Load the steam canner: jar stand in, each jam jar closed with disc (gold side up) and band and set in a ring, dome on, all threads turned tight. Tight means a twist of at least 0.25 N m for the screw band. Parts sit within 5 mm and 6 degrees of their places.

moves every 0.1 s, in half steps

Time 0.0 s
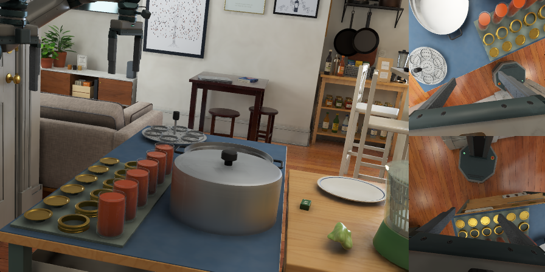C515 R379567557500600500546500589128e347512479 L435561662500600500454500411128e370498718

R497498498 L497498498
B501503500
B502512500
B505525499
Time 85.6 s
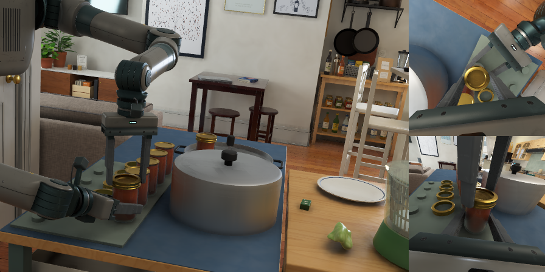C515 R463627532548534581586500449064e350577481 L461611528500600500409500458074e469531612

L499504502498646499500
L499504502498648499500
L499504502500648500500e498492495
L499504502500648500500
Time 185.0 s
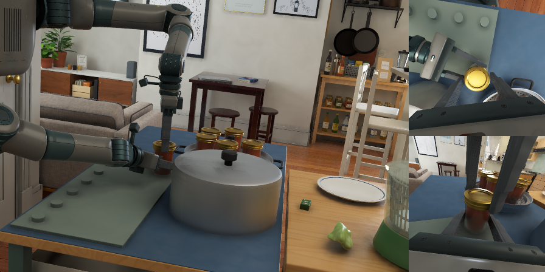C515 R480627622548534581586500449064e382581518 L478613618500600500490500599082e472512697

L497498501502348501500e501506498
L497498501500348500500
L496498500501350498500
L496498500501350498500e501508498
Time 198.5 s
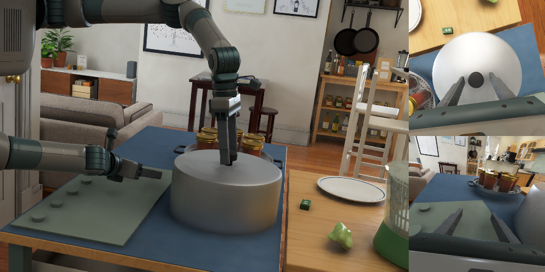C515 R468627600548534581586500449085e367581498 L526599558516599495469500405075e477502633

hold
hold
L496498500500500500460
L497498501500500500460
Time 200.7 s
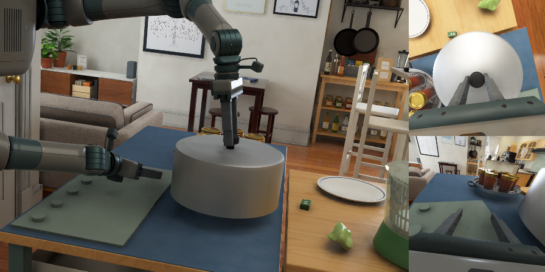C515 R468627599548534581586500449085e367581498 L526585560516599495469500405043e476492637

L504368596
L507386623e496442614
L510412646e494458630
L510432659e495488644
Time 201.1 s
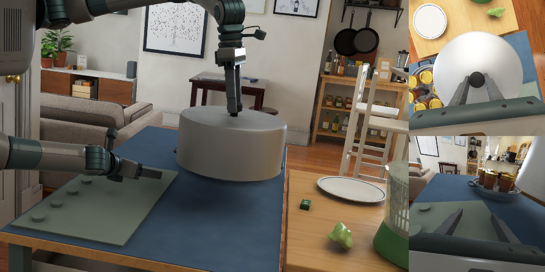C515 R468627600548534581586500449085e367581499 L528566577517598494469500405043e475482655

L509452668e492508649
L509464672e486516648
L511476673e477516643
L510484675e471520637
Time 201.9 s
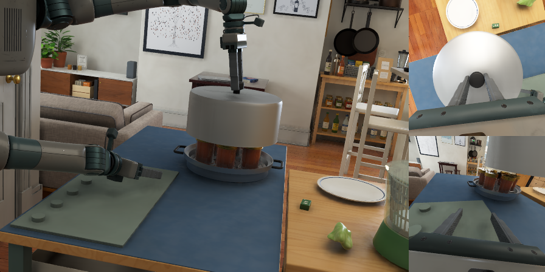C515 R468627600548534581586500449085e367581499 L532560632517598494469500405043e466488702

L507510646
L503506617
L501502572
L498496536
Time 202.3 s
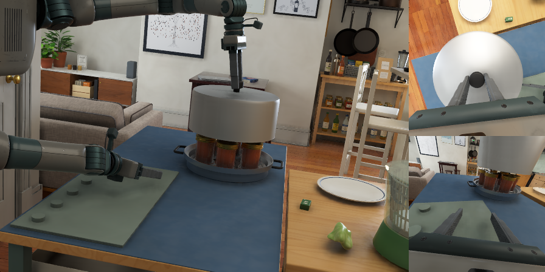C515 R468627600548535581586500449085e367581498 L534563653516598494469499405043e460495716

hold
hold
hold
L496494500
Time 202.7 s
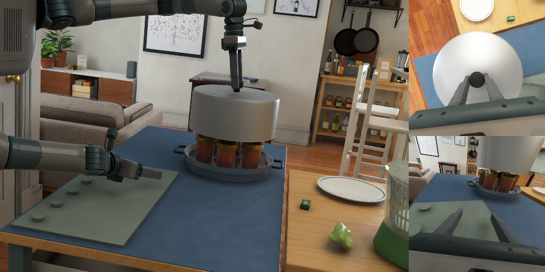C515 R468627599548534581586500449085e367581498 L534563654516598495469500405043e460496717

hold
L496496500
L497506498
L497522498
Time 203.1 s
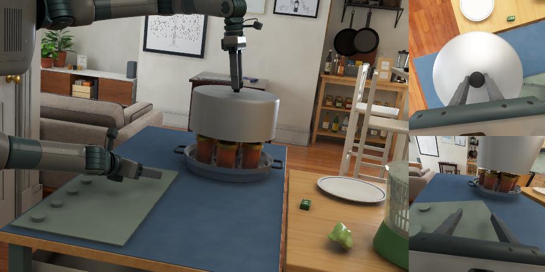C515 R468627600548534581586500449085e367581498 L534563654517598494469500405043e460496717

L494550499
L494574499e508518493
L493592501e509520491
L496594500
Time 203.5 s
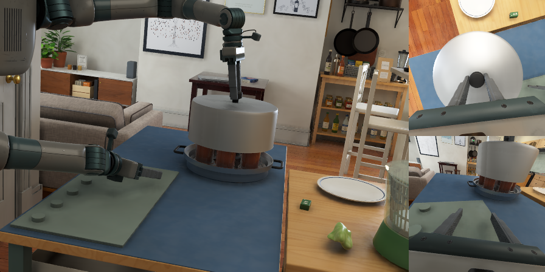C515 R468627600548535581586500449085e367581499 L534574654517598494469500405043e460499717

L496584500
L496566500
L494544499
L494524499
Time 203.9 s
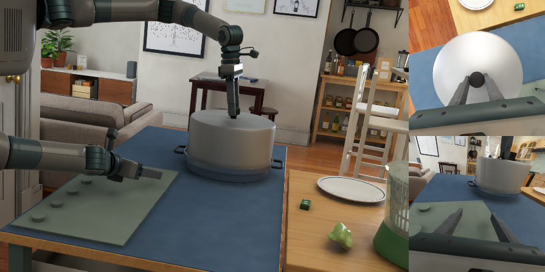C515 R468627600548535581586500449085e367581498 L534587654517598494469500405043e462502716

hold
L496502500500500500532
hold
hold
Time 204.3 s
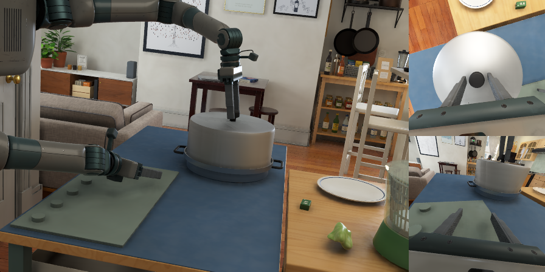C515 R467627599548534581586500449085e367581498 L534589654517598495469500405076e462503715

hold
hold
hold
hold
L496484500
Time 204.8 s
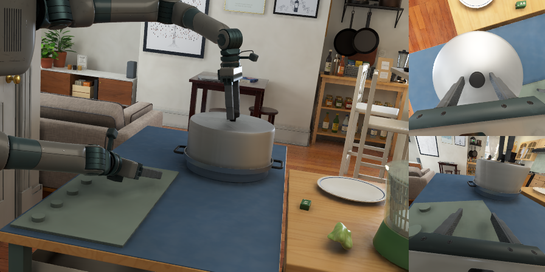C515 R468627600548534581586500449085e367581499 L534589654516598494469500405075e462503715

L493466501
L482438504
L467416509
L442404518
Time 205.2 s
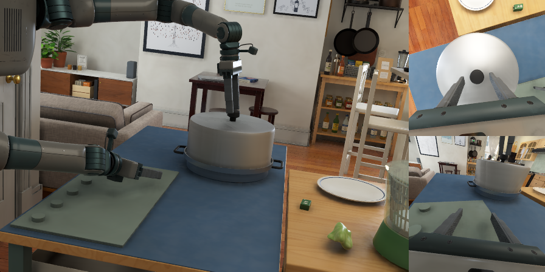C515 R468627600548534581586500449085e367581499 L532582655517598494469500405075e460502718

L418406527
L400422531
L394442534
L408464529
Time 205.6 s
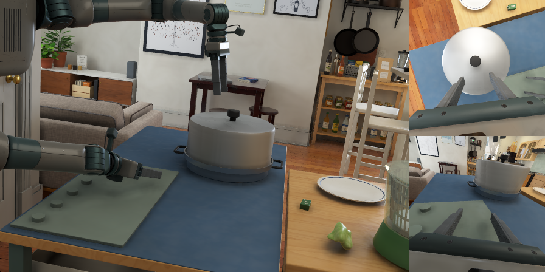C515 R467627600548534581586500449085e367581499 L518569659517598494469500405075e452503728

L431480521
L459490512
L477496503
hold
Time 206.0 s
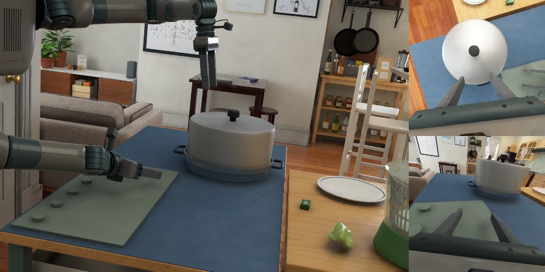C515 R467627600548534581586500449085e367581499 L510567662517598494469500405075e447506733

L493498501
hold
hold
hold
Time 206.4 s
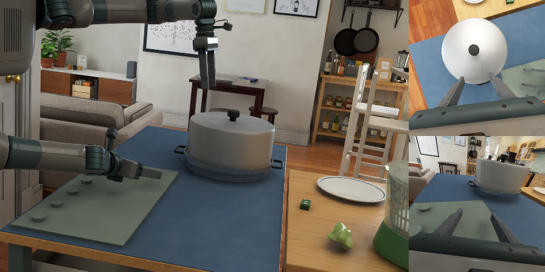C515 R467627600548534581586500449085e367581499 L510567662516598494469500405075e447506734

hold
L498498499
hold
L498498499
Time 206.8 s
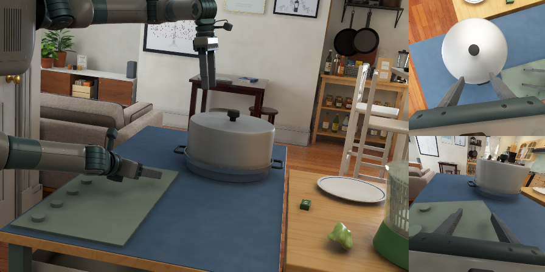C515 R467627600548534581586500449085e367581499 L510567662516598494469500405075e447506733

hold
hold
hold
hold
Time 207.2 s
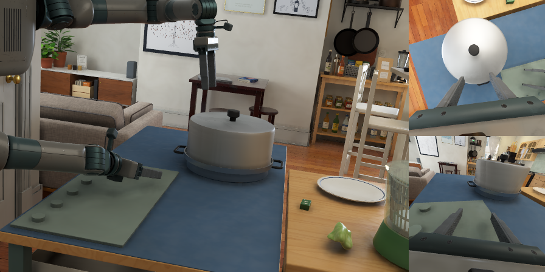C515 R467627600548534581586500449085e367581499 L510567662516598494469500405075e447506733

done
